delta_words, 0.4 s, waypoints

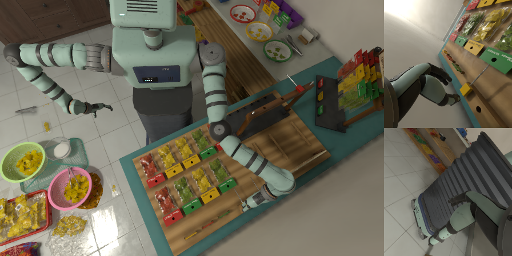R -498 1038 554, 0 100 -1, 82 1 57, 81, tips 13 -10 103, 18 89 104, 3 90 105. L 281 858 32, 10 98 -17, 86 0 51, 35, tips 13 -16 105, 18 -63 105, 4 -63 105. Base. Camera 1749, 4 91 41, 100 -4 0

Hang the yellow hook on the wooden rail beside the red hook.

R right 0 tipaway 0 L left 6 down 4 near 4 cw 3 close 1t500500500i500500500m500500501 B500500500
